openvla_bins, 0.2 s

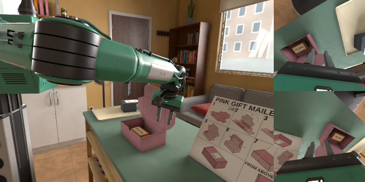R 113 120 656, -5 87 50, -91 -24 33, 34. L -56 10 957, -1 98 21, 12 -20 97, 33. Base. Camera 436, 1 -98 -21

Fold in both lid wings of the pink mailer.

142 118 124 156 81 113 79 143 111 133 127 178 139 77 128 128 128
